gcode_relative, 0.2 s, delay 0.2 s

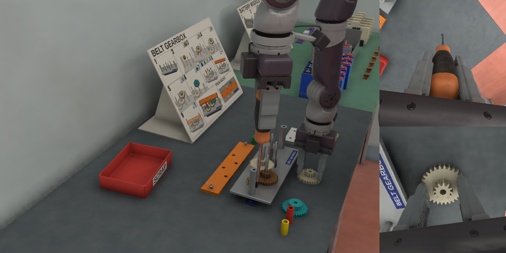R 283 1 873, 0 1 -100, -100 0 0, 42. L 323 356 1181, 0 -1 -100, -53 85 0, 30. Base. Camera 127 1055 1541, 38 -79 -47, -90 -45 2

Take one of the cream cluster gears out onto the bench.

T1 G91 G1 X0.0 Y0.4 Z20.3
T2 G91 G1 X0.0 Y0.0 Z0.0 A0.0 B0.0 C0.0 S20.7
